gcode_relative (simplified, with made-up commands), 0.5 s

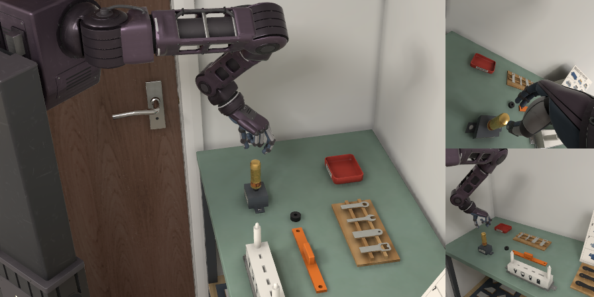R 404 -253 1026, 0 0 -100, 33 -94 0, 35, tips 13 16 104, 20 63 105, 5 64 105, -9 34 55, -18 33 50. Base. Camera -754 -1163 2041, 62 54 -57, 64 -77 -4

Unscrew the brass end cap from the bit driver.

G91 G1 X0.2 Y-0.3 Z-5.9 A0.2 B-0.2 C-11.9 S37.3
M100 (little) 0.9 0.2 -0.3
